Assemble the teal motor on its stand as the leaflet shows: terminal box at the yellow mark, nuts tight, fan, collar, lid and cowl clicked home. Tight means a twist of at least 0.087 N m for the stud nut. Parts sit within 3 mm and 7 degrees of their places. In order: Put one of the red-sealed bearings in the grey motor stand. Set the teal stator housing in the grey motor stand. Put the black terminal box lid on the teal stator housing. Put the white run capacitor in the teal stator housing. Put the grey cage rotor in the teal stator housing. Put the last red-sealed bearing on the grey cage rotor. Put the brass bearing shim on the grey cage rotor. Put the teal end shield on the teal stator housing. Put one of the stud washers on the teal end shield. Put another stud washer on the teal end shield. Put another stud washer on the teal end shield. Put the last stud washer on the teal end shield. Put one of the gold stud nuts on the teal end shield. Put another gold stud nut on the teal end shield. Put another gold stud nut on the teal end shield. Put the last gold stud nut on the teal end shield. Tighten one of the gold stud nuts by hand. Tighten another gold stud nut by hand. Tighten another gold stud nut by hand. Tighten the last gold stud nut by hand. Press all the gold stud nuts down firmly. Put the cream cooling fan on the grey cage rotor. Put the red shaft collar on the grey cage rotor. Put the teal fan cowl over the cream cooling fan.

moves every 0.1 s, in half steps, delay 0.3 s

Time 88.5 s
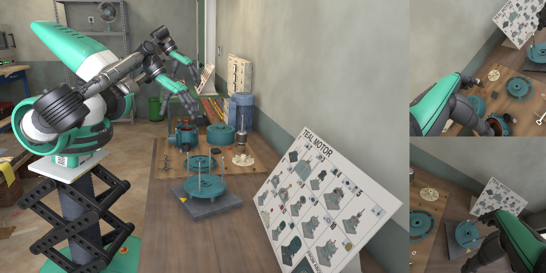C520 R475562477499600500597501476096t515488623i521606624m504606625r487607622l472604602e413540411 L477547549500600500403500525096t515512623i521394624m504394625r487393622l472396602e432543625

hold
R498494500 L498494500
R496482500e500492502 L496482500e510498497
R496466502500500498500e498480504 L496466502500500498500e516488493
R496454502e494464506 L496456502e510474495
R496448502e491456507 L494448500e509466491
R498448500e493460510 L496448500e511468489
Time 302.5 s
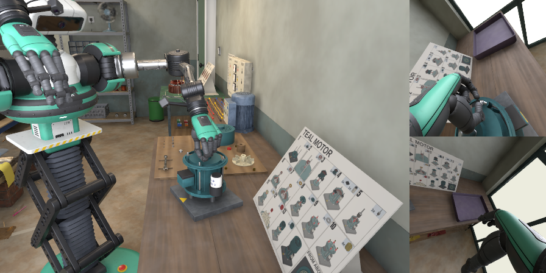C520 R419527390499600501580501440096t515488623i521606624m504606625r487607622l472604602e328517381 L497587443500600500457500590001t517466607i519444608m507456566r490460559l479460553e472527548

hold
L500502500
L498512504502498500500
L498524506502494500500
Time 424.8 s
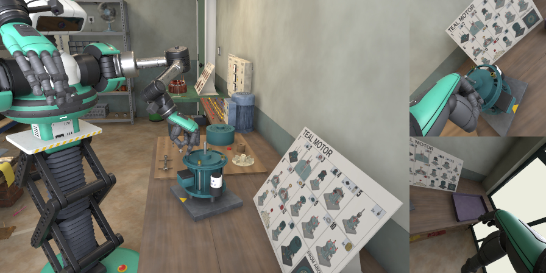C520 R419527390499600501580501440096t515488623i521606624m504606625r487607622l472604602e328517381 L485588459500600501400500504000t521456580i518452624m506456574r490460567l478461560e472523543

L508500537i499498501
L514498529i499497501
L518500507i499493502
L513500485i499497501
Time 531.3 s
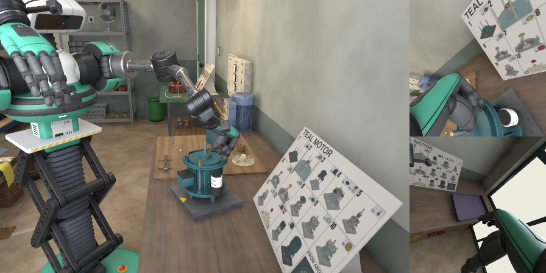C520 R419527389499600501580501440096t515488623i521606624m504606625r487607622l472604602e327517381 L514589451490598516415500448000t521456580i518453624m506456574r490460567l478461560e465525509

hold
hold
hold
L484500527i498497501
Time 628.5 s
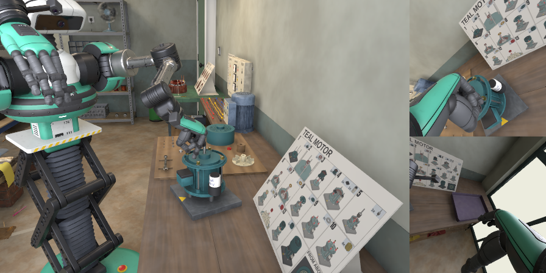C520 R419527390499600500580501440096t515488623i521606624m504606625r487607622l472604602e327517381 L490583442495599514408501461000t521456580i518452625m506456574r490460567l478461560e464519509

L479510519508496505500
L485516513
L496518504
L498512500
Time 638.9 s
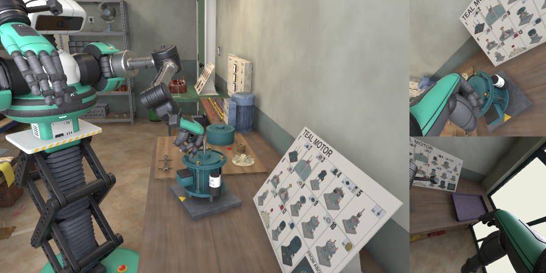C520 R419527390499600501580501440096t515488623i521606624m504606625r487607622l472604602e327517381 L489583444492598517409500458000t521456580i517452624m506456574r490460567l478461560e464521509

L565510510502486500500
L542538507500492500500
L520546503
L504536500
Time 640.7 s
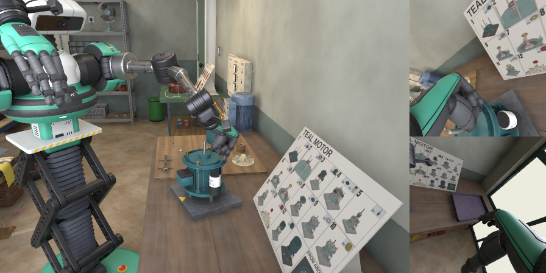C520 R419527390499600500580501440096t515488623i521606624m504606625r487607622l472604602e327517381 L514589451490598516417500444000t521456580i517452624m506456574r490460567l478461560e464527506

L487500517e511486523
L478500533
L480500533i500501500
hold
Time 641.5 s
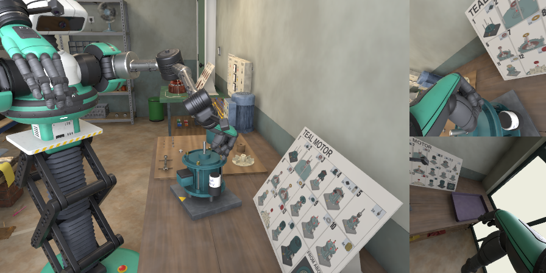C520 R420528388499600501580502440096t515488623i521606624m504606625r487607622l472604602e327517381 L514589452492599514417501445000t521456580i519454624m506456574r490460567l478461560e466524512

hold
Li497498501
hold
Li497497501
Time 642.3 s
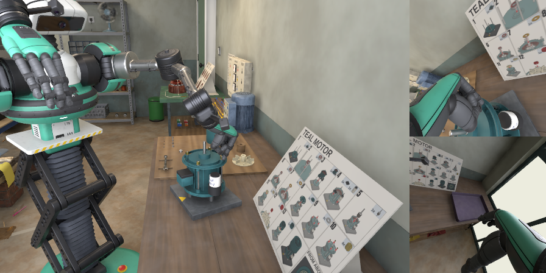C520 R420528388499600501580502440096t515488623i521606624m504606625r487607622l472604602e327517381 L514589452492599513417501445000t521456580i518454624m506456574r490460567l478461560e466524512

hold
L474500524
L470500522
L469500520
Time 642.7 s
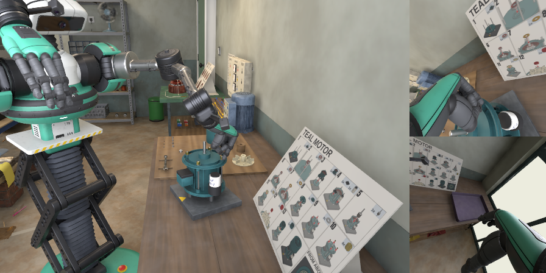C520 R420528388499600501580502440096t515488623i521606624m504606625r487607622l472604602e327517381 L514589452492599513417501445000t521456580i517453624m506456574r490460567l478461560e466524512

L469502520i498499500
L471502514i499508498
L482502501i500511497
Li500507498
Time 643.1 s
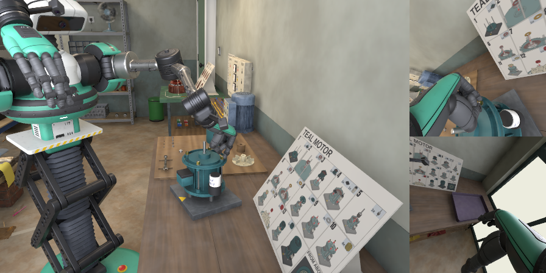C520 R420528389499600501580501440096t515488623i521606624m504606625r487607622l472604602e327517381 L512589454491598515417501444000t521456580i515441627m506456574r490460567l478461560e466524512

Li500503499
hold
hold
Li500499500
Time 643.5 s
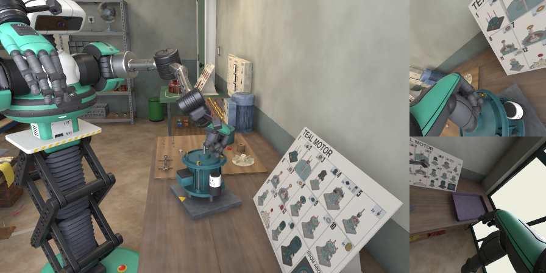C520 R419527390499600500580501440096t515488623i521606624m504606625r487607622l472604602e327517381 L509589454490598515417501444000t521456580i517451625m506456574r490460567l478461560e466524512

hold
hold
L498500496i500498501
L494498496i500498501
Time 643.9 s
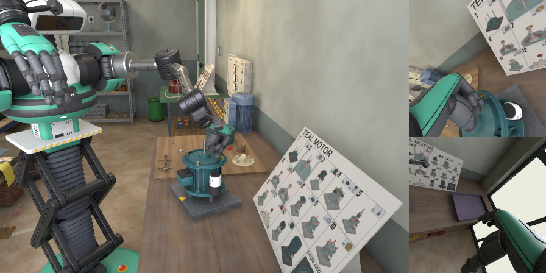C520 R419527390499600500580501440096t515488623i521606624m504606625r487607622l472604602e327517381 L509589454490598516417500444000t521456580i517454624m506456574r490460567l478461560e466524512

L492498495
L490498495
L486498493
L487496489
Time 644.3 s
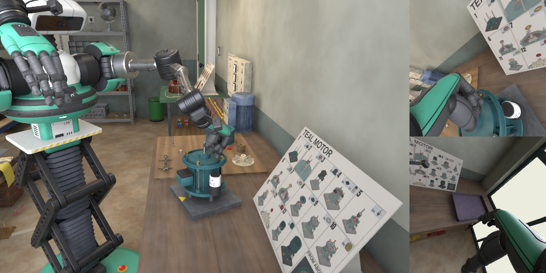C520 R419527389499600501580501440096t515488623i521606624m504606625r487607622l472604602e327517381 L508589453490598516417501444000t521456580i518453624m506456574r490460567l478461560e466524512

L493494486
L499492488
L502494502
L503496516
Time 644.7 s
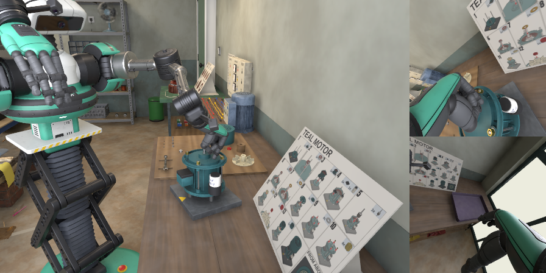C520 R419527390499600501580501440096t515488623i521606624m504606625r487607622l472604602e327517381 L506588451490598516417500444000t521456580i518453624m506456574r490460567l478461560e466524511

L501498514
hold
hold
hold
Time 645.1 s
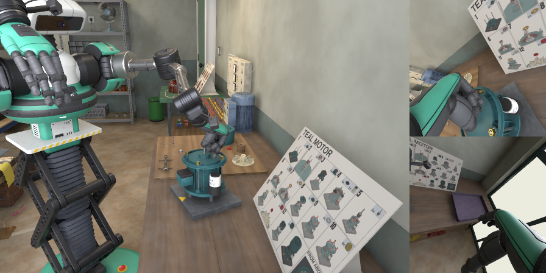C520 R419527389499600501580501440096t515488623i521606624m504606625r487607622l472604602e327517381 L506587452490598516417501444000t521456580i518453624m506456574r490460567l478461560e466524511

hold
L502500498500514502500
L504502494500528502500
L507502492500534500500
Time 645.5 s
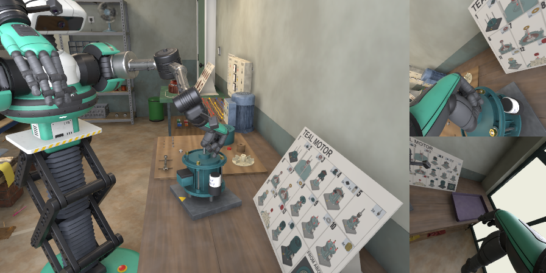C520 R419527389499600501580501440096t515488623i521606624m504606625r487607622l472604602e327517381 L506587452490598516417501444000t521456580i518453624m506456574r490460567l478461560e466524511

L505504492500534500500e505486514
L505504492500534500500e505486516
L507502492500532500500e507496516
L522504499500520502500e505502512
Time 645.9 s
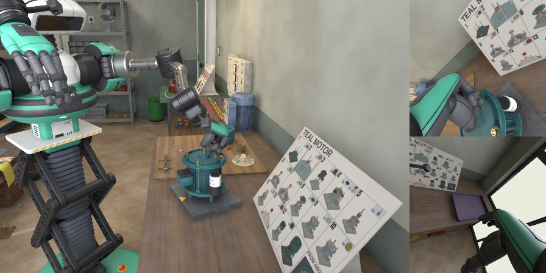C520 R419527390499600501580501440096t515488623i521606624m504606625r487607622l472604602e327517381 L507588451493598518408500462000t521456580i518453624m506456574r490460567l478461560e467523514

L534504504
L526502504
hold
L500500500500500498500
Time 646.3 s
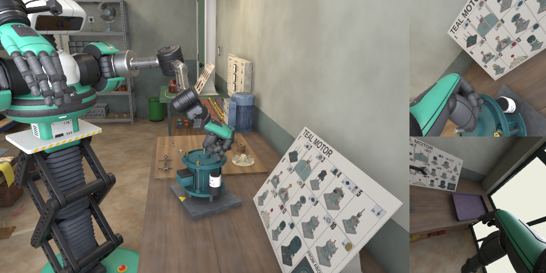C520 R419527390499600501580501440096t515488623i521606624m504606625r487607622l472604602e327517381 L511589450495598519402499480000t521456580i518453624m506456574r490460567l478461560e468522517

hold
hold
hold
L495500520
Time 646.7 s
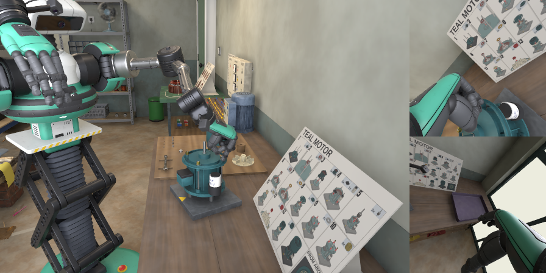C520 R419527390499600501580501440096t515488623i521606624m504606625r487607622l472604602e327517381 L513589451496598519402500480000t521456580i518453624m506456574r490460567l478461560e468522517

L492500538
L492502534i499500500
Li499500500
hold
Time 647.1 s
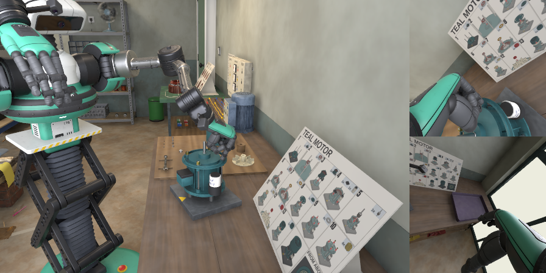C520 R419527389499600501580501440096t515488623i521606624m504606625r487607622l472604602e327517381 L513589452496598518402500480000t521456580i518452625m506456574r490460567l478461560e468522519

hold
hold
Li498502499
hold
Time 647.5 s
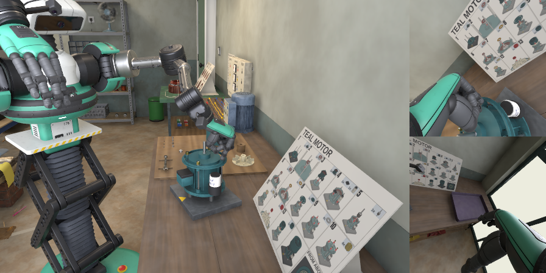C520 R419528388499600501580501440096t515488623i521606624m504606625r487607622l472604602e327517381 L512589452497598517402500481000t521456580i518451625m506456574r490460567l478461560e469521521

hold
Li499503499
Li498502499
Li499503499
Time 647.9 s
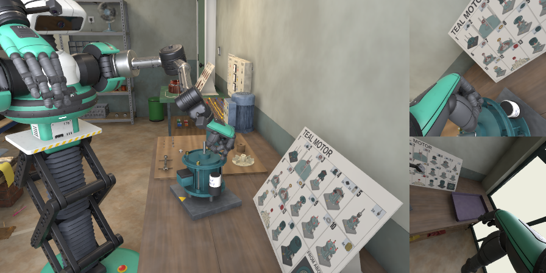C520 R419528388499600501580501440096t515488623i521606624m504606625r487607622l472604602e327517381 L513589452497598517402500481000t521456580i518451625m506456574r490460567l478461560e469521522

Li498502499
hold
hold
Li498500500
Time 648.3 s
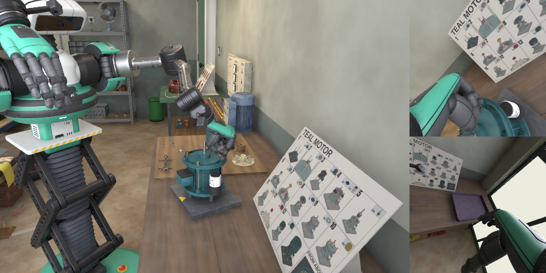C520 R420528388499600501580501440096t515488623i521606624m504606625r487607622l472604602e327517381 L513589452497599517402500481000t521456580i517453624m506456574r490460567l478461560e469521522

hold
L490500533
L488502533
L490502533
hold
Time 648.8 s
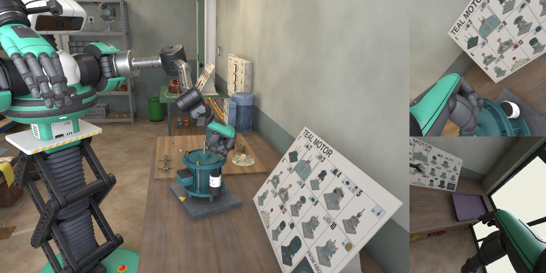C520 R420528388499600501580501440096t515488623i521606624m504606625r487607622l472604602e327517381 L513589452497599517402500481000t521456580i517452625m506456574r490460567l478461560e469521522

hold
hold
Li499503499
hold
hold
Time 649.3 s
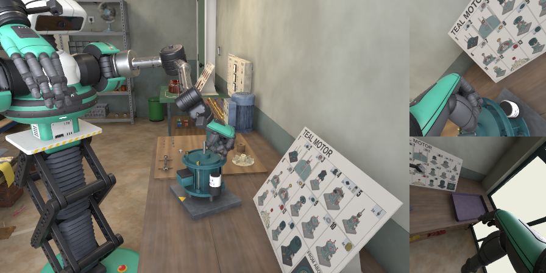C520 R420528388499600501580501440096t515488623i521606624m504606625r487607622l472604602e327517381 L512589451497599517402500481000t521456580i517451625m506456574r490460567l478461560e469521522

hold
Li499503499
Li499504499
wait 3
L488502531i500505498
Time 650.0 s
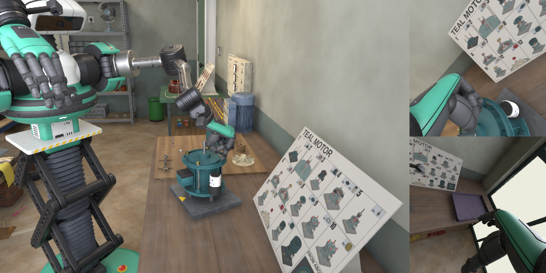C520 R420528388499600501580501440096t515488623i521606624m504606625r487607622l472604602e327517381 L513589452497599517402500481000t521456580i517451625m506456574r490460567l478461560e469521522

hold
L488502531
hold
Li499505498
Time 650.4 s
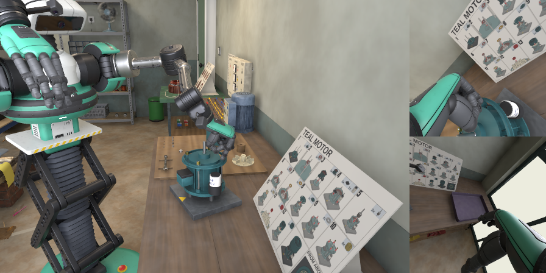C520 R420528388499600501580501440096t515488623i521606624m504606625r487607622l472604602e327517381 L512589452497599517402500481000t521456580i517450625m506456574r490460567l478461560e469521522

hold
hold
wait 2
Li500506498
Li500507498
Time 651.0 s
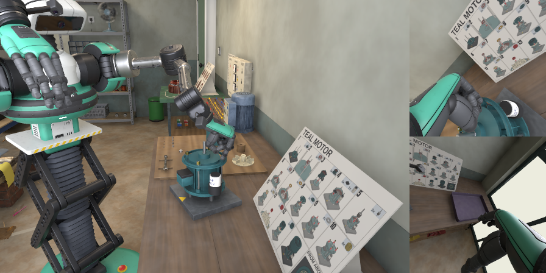C520 R420528388499600501580501440096t515488623i521606624m504606625r487607622l472604602e327517381 L512589451497599517402500481000t521456580i517449625m506456574r490460567l478461560e469521522

hold
Li501510496
hold
hold
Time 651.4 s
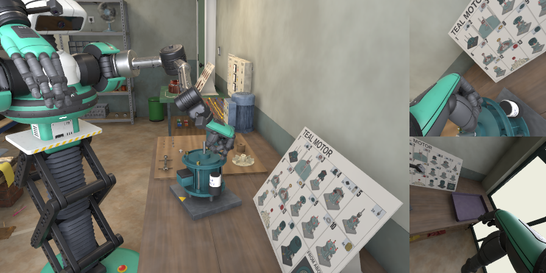C520 R420528388499600501580501440096t515488623i521606624m504606625r487607622l472604602e327517381 L512589451497599517402500481000t521456580i517450625m506456574r490460567l478461560e469521522

Li500506498
Li500506498
L484500529
L484500529
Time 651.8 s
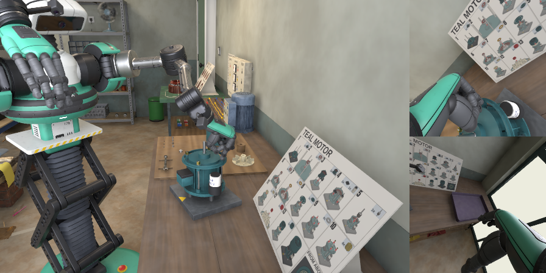C520 R420528388499600501580502440096t515488623i521606624m504606625r487607622l472604602e327517381 L513589452497598517402500481000t521456580i517453624m506456574r490460567l478461560e469521522

hold
L486502531
hold
Li501509497
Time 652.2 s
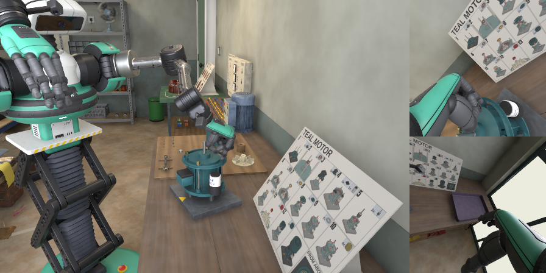C520 R420528388499600501580501440096t515488623i521606624m504606625r487607622l472604602e327517381 L512589452497598517402501481000t521456580i517451625m506456574r490460567l478461560e469521522

hold
hold
L486502531
L484500529
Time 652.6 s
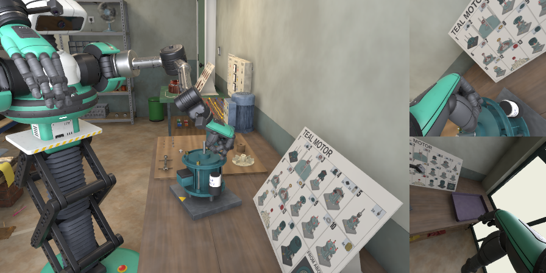C520 R420528388499600501580501440096t515488623i521606624m504606625r487607622l472604602e327517381 L512589452497599517402501481000t521456580i517451625m506456574r490460567l478461560e469521522

L493494514i500502499
Li499496501
Li499494502
Li499493503
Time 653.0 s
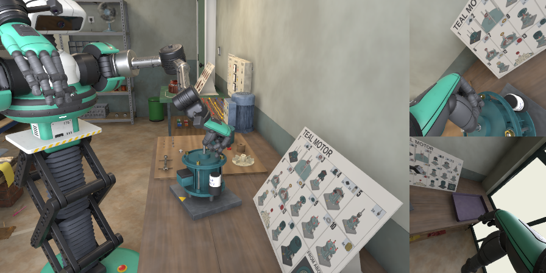C520 R419527390499600500580501440096t515488623i521606624m504606625r487607622l472604602e327517381 L510589456496598519402500480000t521457581i518459622m506456574r490460567l478461560e469521523

hold
hold
Li499497501
Li499497501
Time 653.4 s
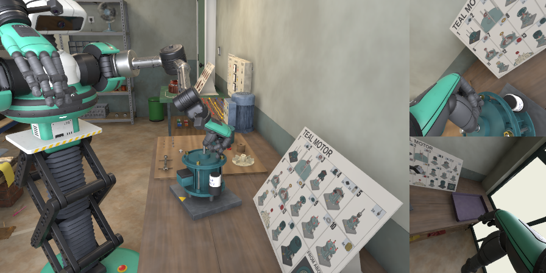C520 R419528389499600501580501440096t515488623i521606624m504606625r487607622l472604602e327517381 L510589455496598519402500479000t521457581i518456623m506456574r490460567l478461560e469521523

Li499497501
Li499496501
Li499495502
hold
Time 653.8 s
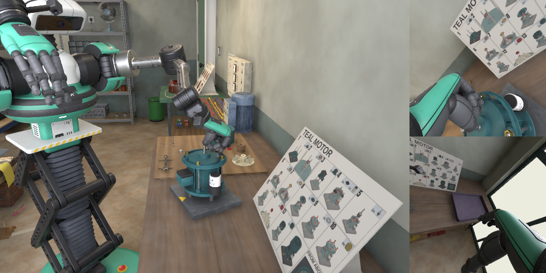C520 R419527390499600500580501440096t515488623i521606624m504606625r487607622l472604602e327517381 L510589456496598519402500479000t521456580i518455624m506456574r490460567l478461560e469521523

hold
hold
Li499496501
hold
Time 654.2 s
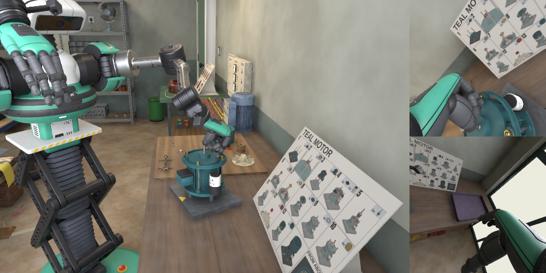C520 R419527390499600501580501440096t515488623i521606624m504606625r487607622l472604602e327517381 L510589455496598519402500480000t521456580i518454624m506456574r490460567l478461560e469521523

L500500500
L492500499i499495502
L484498497i499494502
L484492497i499498501
L486490499i500501500
Li500502500
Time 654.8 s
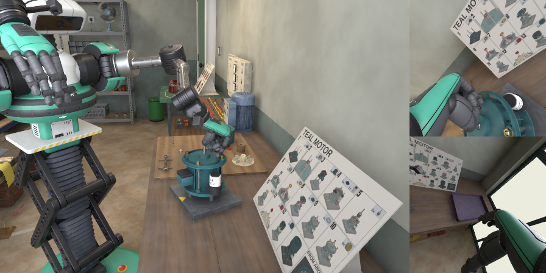C520 R419527390499600501580501440096t515488623i521606624m504606625r487607622l472604602e327517381 L509589455496598519402500479000t521456580i517451625m506456574r490460567l478461560e469521523

L498498502
hold
hold
Li500501500
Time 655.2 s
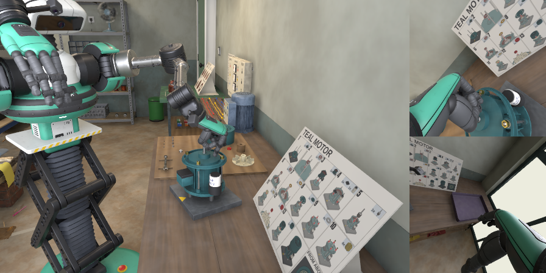C520 R419527390499600501580501440096t515488623i521606624m504606625r487607622l472604602e327517381 L506587455496598519402500479000t521456580i517451625m506456574r490460567l478461560e469520523

hold
L498500498i500501500
hold
hold
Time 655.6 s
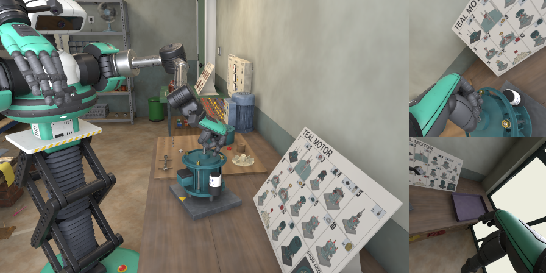C520 R419527390499600501580501440096t515488623i521606624m504606625r487607622l472604602e327517381 L506587455496598519402500479000t521456580i517452625m506456574r490460567l478461560e469520523

Li500499500
hold
Li500499500
L500492500
L500478500i500498501
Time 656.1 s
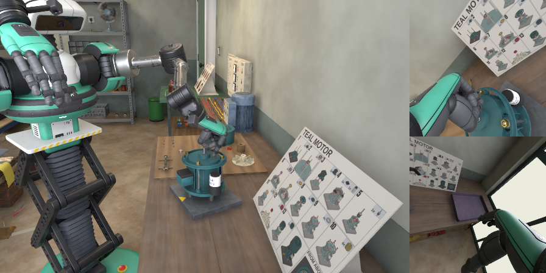C520 R419527390499600501580501440096t515488623i521606624m504606625r487607622l472604602e327517381 L506587455496598519402500479000t521456580i517453624m506456574r490460567l478461560e469520523

L500476500i500498501
hold
hold
hold
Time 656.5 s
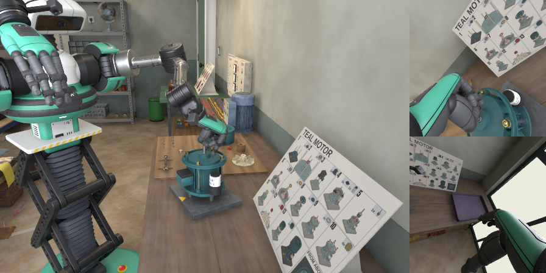C520 R419527390499600501580501440096t515488623i521606624m504606625r487607622l472604602e327517381 L506585455496598519402500479000t521456580i518454624m506456574r490460567l478461560e469520523

Lt500499502i499496501
Lt499502518i498482504
Lt497519538i497462504
Lt495542541i498450500
Lt495552525i499458495l501500500
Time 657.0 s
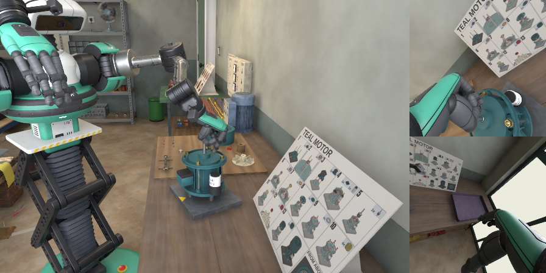C520 R419527390499600501580501440096t515488623i521606624m504606625r487607622l472604602e327517381 L506584455496598519402500479000t521456582i517452625m506456574r490460567l478461560e469519523

Lt497538508
Lt499520499i500490497
Lt500508498
hold
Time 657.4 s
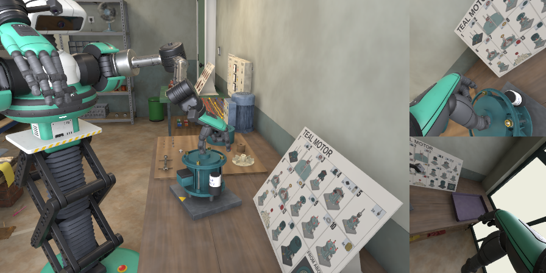C520 R419527390499600501580501440096t515488623i521606624m504606625r487607622l472604602e327517381 L506584455496598519402500479056t516499625i515400625m506456574r490460567l478461560e469519523

hold
hold
L498498504t499492502i500510502
L497498508498502500500t499486502i500515502
L499498512496504500500t499485501i500516497
